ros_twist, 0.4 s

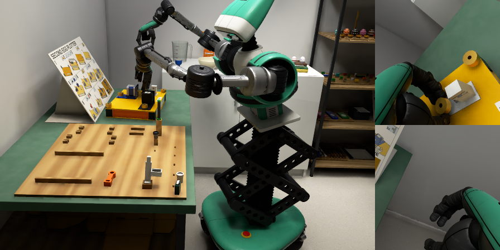R 482 -418 1053, 0 0 -100, 92 -39 0, 26, tips 15 26 124, 24 68 125, 7 67 125, -10 40 66, -22 39 59. L 527 -130 914, 17 -3 -98, 27 96 1, 21, tips 14 -27 125, 23 -64 125, 6 -61 124, -10 -42 58, -22 -41 52. Base. Camera 690 1401 1378, -22 -90 -38, -97 22 3

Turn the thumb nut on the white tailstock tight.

right_twist: {linear: {x: 0.000, y: 0.000, z: 0.000}, angular: {x: 0.00, y: 0.00, z: 0.00}}
right_gripper: {position: 0.026}
right_thumb: {thumb_x: 0.000, thumb_y: 0.000, thumb_z: 0.000}
right_index: {index_x: 0.000, index_y: 0.000, index_z: 0.000}
right_middle: {middle_x: 0.000, middle_y: 0.000, middle_z: 0.000}
right_ring: {ring_x: 0.000, ring_y: 0.000, ring_z: 0.000}
right_little: {little_x: 0.000, little_y: 0.000, little_z: 0.000}
left_twist: {linear: {x: 0.000, y: -0.003, z: 0.001}, angular: {x: -0.02, y: -0.01, z: 1.48}}
left_gripper: {position: 0.019}
left_thumb: {thumb_x: 0.001, thumb_y: -0.008, thumb_z: -0.002}
left_index: {index_x: -0.001, index_y: -0.004, index_z: 0.000}
left_middle: {middle_x: 0.000, middle_y: -0.006, middle_z: 0.003}
left_ring: {ring_x: 0.000, ring_y: 0.005, ring_z: 0.020}
left_little: {little_x: 0.002, little_y: 0.005, little_z: 0.017}
cmd_vel: {linear: {x: 0.000, y: 0.000}, angular: {z: 0.000}}
